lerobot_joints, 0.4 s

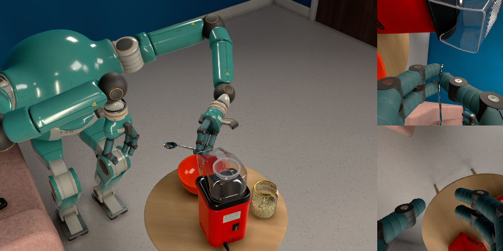R joints 144 45 -71 88 107 -104 -32, 531 -9 221, -5 -1 -100, -33 94 1, 34, tips 0 -26 145, 12 25 147, -12 25 147. L joints 122 105 -96 114 23 23 -123, 610 207 183, 52 -82 -23, 2 -25 97, 0, tips 0 6 144, 12 -6 146, -12 -6 146. Torso joints 142. Camera 1370 -345 1024, -65 44 -62, 57 82 -2
{"right_j1.pos": 143.8, "right_j2.pos": 45.4, "right_j3.pos": -70.9, "right_j4.pos": 88.2, "right_j5.pos": 107.4, "right_j6.pos": -103.8, "right_j7.pos": -31.9, "right_grip.pos": 27, "right_thumb_x.pos": 0.0, "right_thumb_y.pos": -26.1, "right_thumb_z.pos": 145.0, "right_index_x.pos": 11.5, "right_index_y.pos": 25.1, "right_index_z.pos": 146.5, "right_middle_x.pos": -11.5, "right_middle_y.pos": 25.4, "right_middle_z.pos": 146.7, "left_j1.pos": 121.5, "left_j2.pos": 105.3, "left_j3.pos": -96.3, "left_j4.pos": 114.5, "left_j5.pos": 22.9, "left_j6.pos": 22.8, "left_j7.pos": -122.5, "left_grip.pos": 0, "left_thumb_x.pos": 0.0, "left_thumb_y.pos": 6.0, "left_thumb_z.pos": 144.1, "left_index_x.pos": 11.5, "left_index_y.pos": -6.3, "left_index_z.pos": 145.5, "left_middle_x.pos": -11.5, "left_middle_y.pos": -6.4, "left_middle_z.pos": 145.9, "t1.pos": 141.8}

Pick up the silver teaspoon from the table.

{"right_j1.pos": 143.2, "right_j2.pos": 62.2, "right_j3.pos": -72.8, "right_j4.pos": 101.4, "right_j5.pos": 111.5, "right_j6.pos": -102.6, "right_j7.pos": -35.6, "right_grip.pos": 27, "right_thumb_x.pos": 0.0, "right_thumb_y.pos": -26.2, "right_thumb_z.pos": 145.0, "right_index_x.pos": 11.5, "right_index_y.pos": 25.3, "right_index_z.pos": 146.5, "right_middle_x.pos": -11.5, "right_middle_y.pos": 25.5, "right_middle_z.pos": 146.7, "left_j1.pos": 120.9, "left_j2.pos": 112.6, "left_j3.pos": -91.4, "left_j4.pos": 119.3, "left_j5.pos": 4.3, "left_j6.pos": 9.4, "left_j7.pos": -111.3, "left_grip.pos": 0, "left_thumb_x.pos": 0.0, "left_thumb_y.pos": -15.5, "left_thumb_z.pos": 131.1, "left_index_x.pos": 11.5, "left_index_y.pos": 10.1, "left_index_z.pos": 137.3, "left_middle_x.pos": -11.5, "left_middle_y.pos": 10.2, "left_middle_z.pos": 137.3, "t1.pos": 142.5}
